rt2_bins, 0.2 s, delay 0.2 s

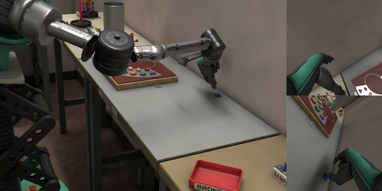R 675 -258 45, 39 -3 -92, 14 99 3, 18, tips 15 24 124, 15 70 125, 6 43 74, -10 40 66, -21 39 60. L 587 119 371, 0 0 -100, -100 0 0, 96, tips 15 12 123, 21 -106 124, 4 -106 125, -13 -107 122, -28 -104 102. Base. Camera -35 -1288 563, 37 83 -42, 92 -39 3

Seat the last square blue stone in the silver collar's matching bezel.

0 129 127 127 127 127 128 207 128 128 128 128 128 128 128 128 128 128 128 128 128 128 128 128 128 128 128 128 128 0 128 128 128 128 128 128 128 128 128 128 128 128 128 128 128 128 128 128
